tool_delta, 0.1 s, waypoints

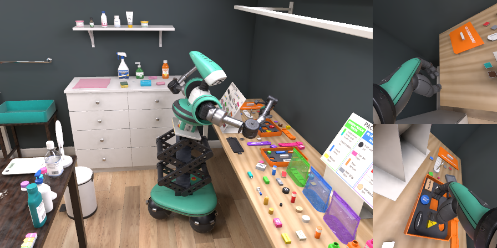R 570 858 1960, -2 100 -1, -2 1 100, 43, tips 15 18 124, 24 76 126, 6 76 125, -10 41 62, -21 39 55. L 255 748 2536, 1 100 0, -87 1 -50, 22, tips 15 -29 125, 24 -65 126, 7 -66 125, -10 -40 66, -21 -39 59. Base. Camera 953, 1 42 91, 100 -2 0

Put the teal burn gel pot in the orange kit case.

R468368493499500574501t499501500i500500500m500500500r500499504l500499504 L501500499500500501501t500500500i500500500m500500500r500500499l501500499 B500500500
